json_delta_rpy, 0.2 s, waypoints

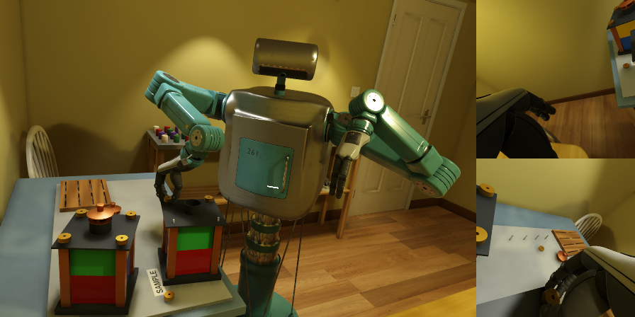R 494 -143 979, 0 0 -100, -17 -99 0, 18, tips 14 31 124, 24 63 125, 6 63 125. L 379 285 1100, 0 0 -100, -100 0 0, 96, tips 15 12 123, 21 -106 124, 4 -106 125. Base. Camera 1226 361 1384, -88 -37 -29, -42 90 11

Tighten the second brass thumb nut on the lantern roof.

{"right": {"position": {"x": 0.6, "y": -1.2, "z": 2.0}, "rotation": {"roll": 0.2, "pitch": 0.5, "yaw": 9.0}, "grip": 0.03, "thumb": {"thumb_x": 1.0, "thumb_y": 2.0, "thumb_z": 0.0}, "index": {"index_x": 0.0, "index_y": -1.0, "index_z": 0.0}, "middle": {"middle_x": 0.0, "middle_y": -1.0, "middle_z": 0.0}}, "left": {"position": {"x": 0.0, "y": -0.1, "z": -0.2}}}
